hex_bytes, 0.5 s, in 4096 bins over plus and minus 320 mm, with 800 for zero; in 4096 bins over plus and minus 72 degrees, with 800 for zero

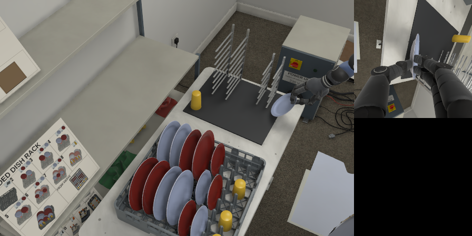R 574 1334 1282, -52 83 19, -79 -56 26, 0, tips 0 -11 174, 15 8 177, -15 8 177. Base. Camera 2219, -1 75 66, 100 1 0

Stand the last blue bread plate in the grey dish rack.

9A09167C48CA95B524FFF8007F98078007FA7FA800800800800800800
